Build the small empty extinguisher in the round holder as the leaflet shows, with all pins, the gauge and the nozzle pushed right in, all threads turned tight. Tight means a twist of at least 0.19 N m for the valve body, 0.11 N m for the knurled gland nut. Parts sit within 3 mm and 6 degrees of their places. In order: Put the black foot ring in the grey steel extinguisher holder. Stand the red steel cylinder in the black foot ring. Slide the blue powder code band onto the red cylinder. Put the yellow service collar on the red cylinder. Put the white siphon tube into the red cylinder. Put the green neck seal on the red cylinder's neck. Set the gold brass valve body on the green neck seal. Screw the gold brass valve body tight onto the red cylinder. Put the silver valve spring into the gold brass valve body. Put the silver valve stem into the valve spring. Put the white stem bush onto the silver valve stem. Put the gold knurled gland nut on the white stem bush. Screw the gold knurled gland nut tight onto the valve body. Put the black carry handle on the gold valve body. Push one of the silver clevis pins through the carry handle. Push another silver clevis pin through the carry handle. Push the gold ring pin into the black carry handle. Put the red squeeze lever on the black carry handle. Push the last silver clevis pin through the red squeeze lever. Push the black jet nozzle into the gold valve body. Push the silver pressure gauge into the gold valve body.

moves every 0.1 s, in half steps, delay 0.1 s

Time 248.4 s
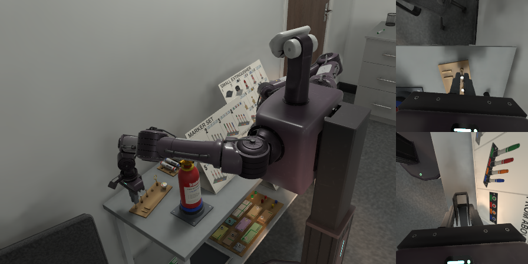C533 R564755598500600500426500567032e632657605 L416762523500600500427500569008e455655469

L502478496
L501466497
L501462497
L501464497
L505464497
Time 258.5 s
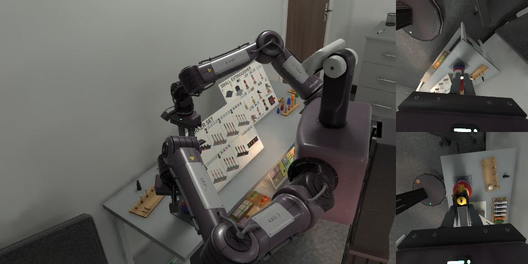C533 R478690519500600499423501563032e552608538 L472693450498592540400495505008e506639356

hold
hold
R504500502
R503504501
R504508500
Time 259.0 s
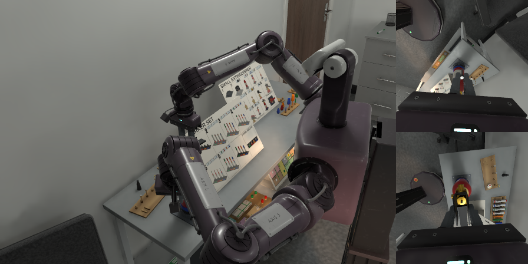C533 R478690519500600500423500563032e552608538 L472693450498592540400495505008e506639356

R504510500
R503510501
R503510501
R503506501
R504502500
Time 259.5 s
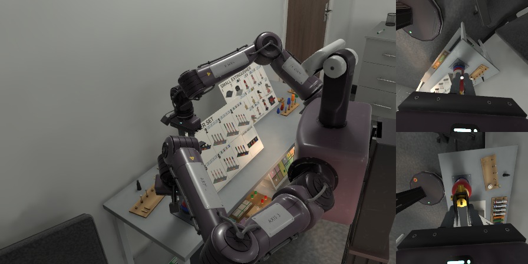C533 R478693519500600500423500563032e551609539 L472693450498592540400495505008e506639356

hold
hold
hold
R503502501500500500516
hold
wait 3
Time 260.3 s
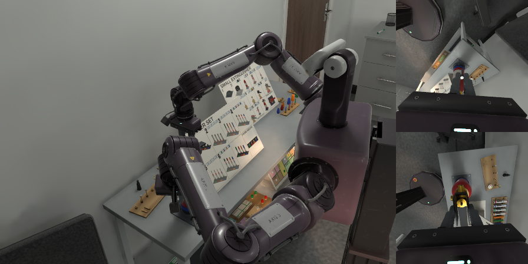C533 R478693519500600500423500563035e551610539 L472693450498592540400495505008e506639356

hold
hold
hold
R505494502 L502496508502498503500
R505486502 L502494520506494510500
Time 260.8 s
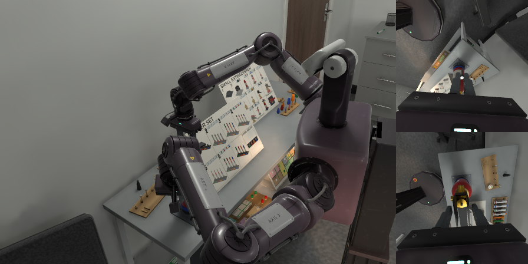C533 R478693519500600500423500563048e551610539 L472693450497592540400495505008e506639356

R504474502 L499490539512490521500
R505460504 L495482560519484530500
R512454516 L494476575526480538500
R522454536499502503500 L491470581529478543500
R531466558502510508500 L490464584532478544500
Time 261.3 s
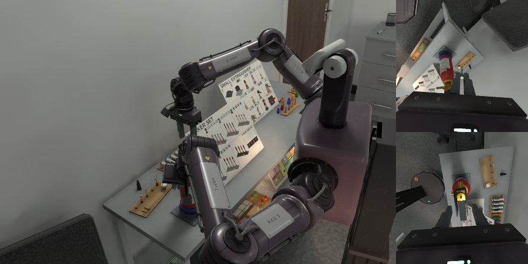C533 R479683523499600500423499564048e556605539 L469688466463577552407466485008e505639358

R539482581506520515500 L488458585534478543500e471476546
R542502591507534524500 L490454584535476542500e462472563
R541520589507548533500 L493452582535478542500e457472582
R540534583506556538500 L508460576538480538500
R540544579500562541500 L529476564539484533500
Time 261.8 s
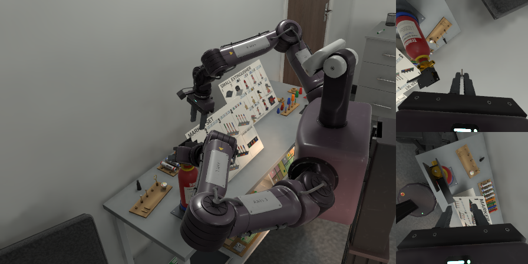C533 R489685546476597510453480586048e577608562 L466677489429537559432444453008e494632376

R540552574495564540500 L553500548536490528500
R542558570489564538500e575580572 L569528537532496523500
R545560567484564537500e578602569 L573552532528500517500
R549560566478566533500e582608555 L570566534523504512500e490502632
R554558568473566529500e588604538 L557568536519506512500
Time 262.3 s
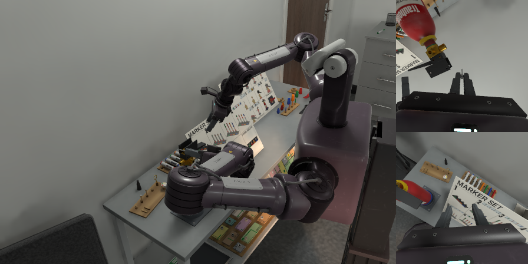C533 R500701566453586520520488597048e600632582 L482686501422505563444448435008e485637407

R562556566469566527500e593588519 L543564540514506513500
R566556559465566524500e592580503 L531554535509504508500
R569550553463564521500e588580494 L517536522506502503500
R575548552462564514500 L508520509504502502500
R580548551462562510500 L504508502
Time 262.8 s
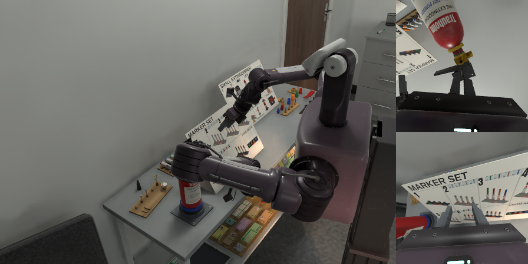C533 R518717584450584522572526564048e626655583 L489699509425494566446450433008e487642430

R581548551464558506500 L502502499
R582550548466556501500
R583552545466554496500
R584554542468550493500e530526481
R584554540472548491500e519520485
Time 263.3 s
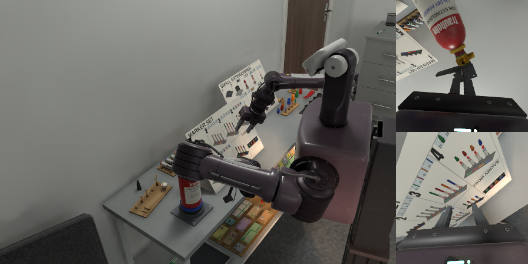C533 R538730597460590518591538513048e639663577 L489699510425493566446449433008e487642431

R583556538475546489500e509500492
R585560537477544483500 L501500497502500499500
R582560536479540482500
R581562534480538481500
R581564534484538479500
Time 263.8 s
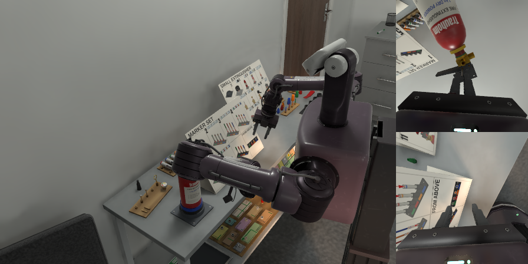C533 R563748610481598509590521463048e642664575 L489700510425493566445450433008e487642431

R578562532485536478500
R574560529488532479500
R559548524491526484500
R541532516493518488500
R525516507496510493500
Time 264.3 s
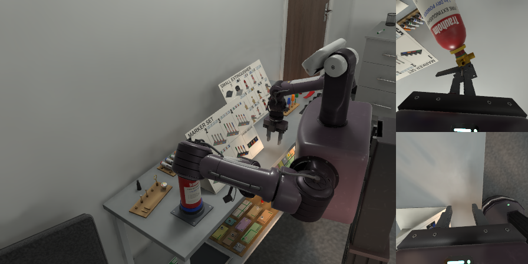C533 R580763618500600500579501438048e635660579 L489700510425493566445450433008e487642431

R510506501
R503500498
hold
R501496497
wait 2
R499496494
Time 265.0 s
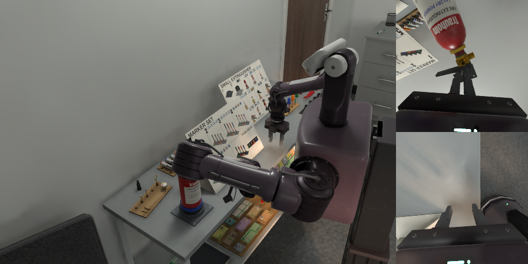C533 R582764619501600500578499437048e634660579 L489700510425493566445450433008e487642431

R496496493 L502498495
hold
hold
hold
L498498501
L497498502501500502500
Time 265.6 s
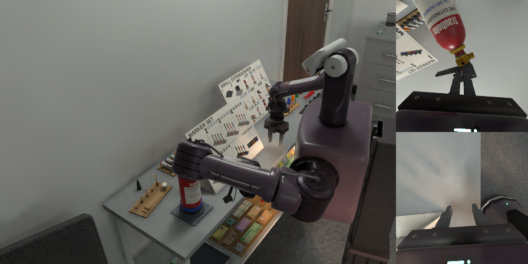C533 R581764618501600500578499437048e634660579 L489699509425493566445450433008e487641431

L497498502
L497498502
L494498501
L494498501
L497500502
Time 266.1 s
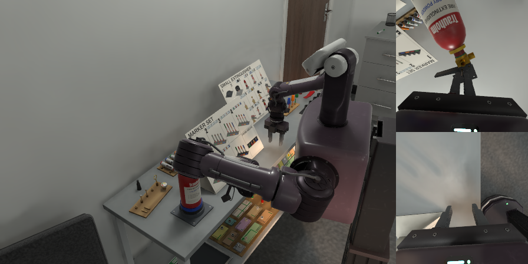C533 R581764618501600500578499437048e634660579 L487699511425493566446450433008e488640432

L497500502
L497498502
L497498499
hold
hold
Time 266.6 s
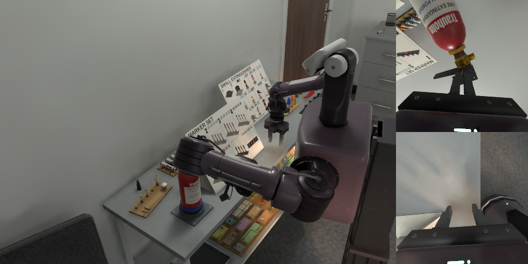C533 R581764618501600500578499437048e634660579 L486699512425493566446450433008e488639433

L498498501
L495498503
L490498506
L487498510
L485498511
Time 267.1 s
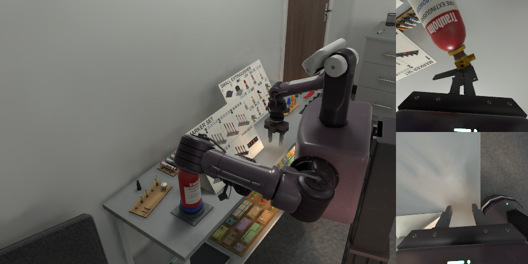C533 R581764618501600500578499437048e634660579 L484699513425493566446450433008e489638434

L487500510
L488498507
L490498506
L495498503
L497498499
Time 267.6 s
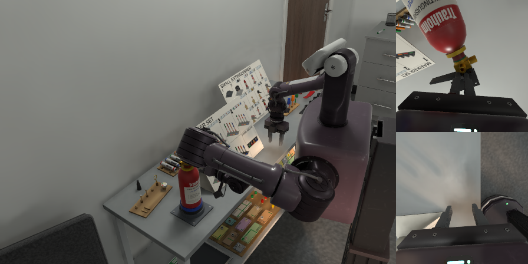C533 R581764618501600500578499437048e634660579 L481699516425493566446450433008e491635437

L499498498
hold
hold
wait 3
L502500496
hold
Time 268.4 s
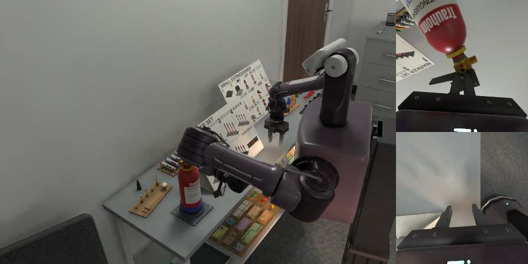C533 R581764618501600500578499437048e634660579 L481699516425493566446450433008e491635437

hold
L501498497
hold
hold
L501498497500500500510
L501498497500500500505
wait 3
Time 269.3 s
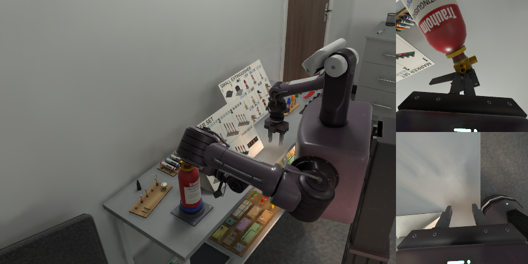C533 R581764618501600500578499437048e634660579 L481699516425493566446450433018e491635436

hold
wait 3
L502498496
hold
L502500496
hold
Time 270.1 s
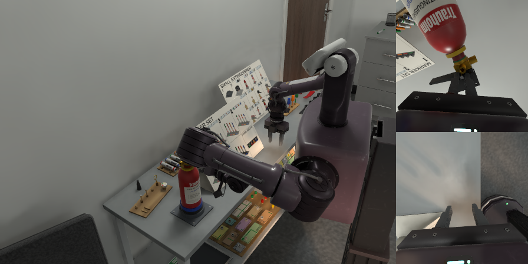C533 R581764618501600500578499437048e634660579 L481699516425493566446450433013e491636436

L502498496
L502498496
hold
hold
L501498497500500500487
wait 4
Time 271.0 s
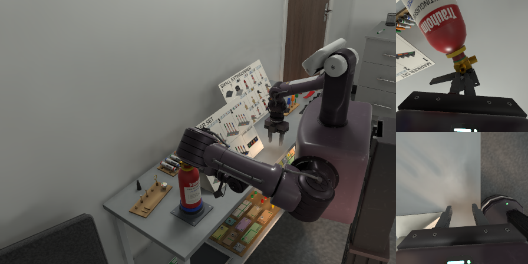C533 R581764618501600500578499437048e634660579 L481699516425493566446450433008e491636436

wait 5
L499498498
hold
hold
hold
L501500497500500500510
L501500497500500500505
hold
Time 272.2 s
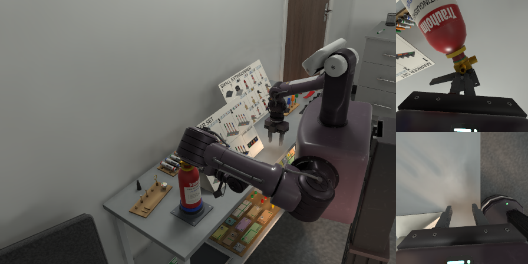C533 R581764618501600500578499437048e634660579 L481699516425493566446450433008e491635436

L501498497
L504498495
L510498490
L517498481
L525494475502500499500
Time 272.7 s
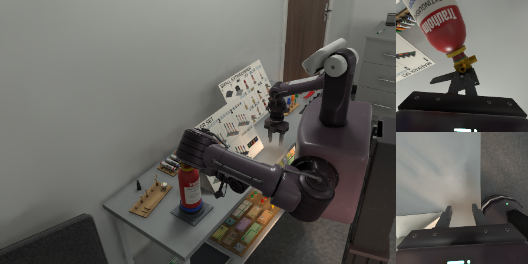C533 R581764618501600500578499437048e634660579 L483699515425493566446450433013e490637435

L520476475
L510452481503500498500
L497428490504500495500
L483408498506500494500
L474400503505500493500
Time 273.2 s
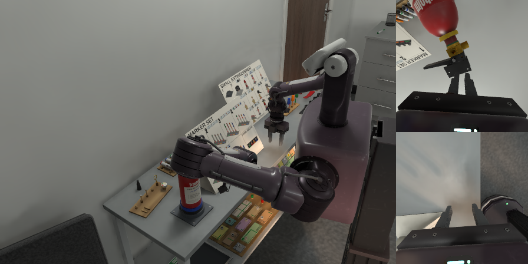C533 R581764618501600500578499437048e634660579 L483684511425493566444454431013e487632421

L468400504507500492500
L457408506507500489500
L445420508506500483500e535426453
L431446509507498475500
L420478509505498468500
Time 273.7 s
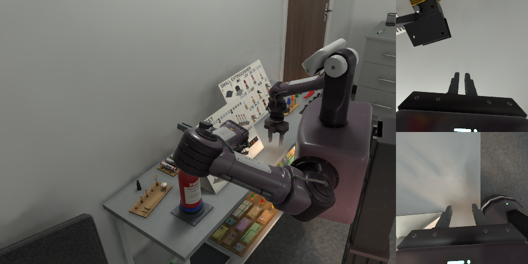C533 R581764618501600500578499437048e634660579 L469662514424501565439467428013e494616406

L414514507499500462500
L417548503494500457500
L423572502490498453500e483526494
L433588499486496451500e479530507
L443594497486496455500e478534515
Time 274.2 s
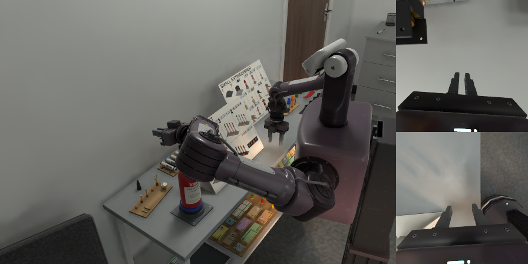C533 R581764618501600500578499437048e634660580 L447676515430535562432491428013e493618401

L450596496488498463500e478538522
L456598495491498475500e478542526
L459596496495498487500e475552525
L465598499e472568520
L472598507e475572525
